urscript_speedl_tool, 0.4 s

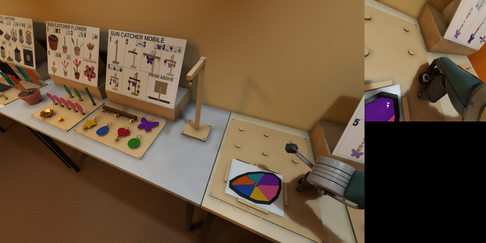R 432 539 226, -1 100 0, 89 1 45, 17, tips 17 24 106, 17 69 107, 7 44 69, -10 40 61, -21 40 55. Base. Camera 537, 0 70 71, 100 0 0

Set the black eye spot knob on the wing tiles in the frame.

speedl(in_tool([0.001, 0.001, -0.008, 0.00, 0.00, 0.00]), a=5)
rq_move(249)
set_thumb([0.000, 0.000, 0.000])
set_index([0.000, 0.000, 0.000])
set_middle([0.000, 0.000, -0.010])
set_ring([0.000, 0.002, -0.006])
set_little([-0.001, 0.003, -0.006])
set_base([0.000, 0.000, 0.000])
